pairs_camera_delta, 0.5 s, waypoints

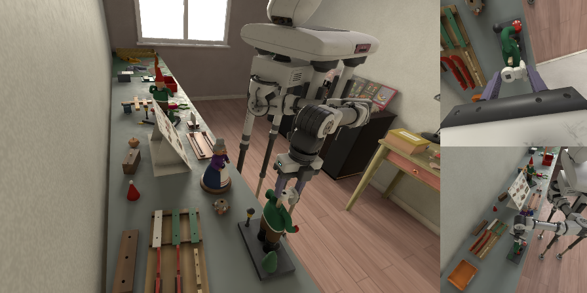R 192 127 619, -10 83 55, 96 -6 28, 53. Base. Camera 716, 9 -83 -55

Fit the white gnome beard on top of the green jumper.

position x=+1 y=+2 z=+12 grip=-4 | base forward=+0 left=+0 turn_left=+0.0
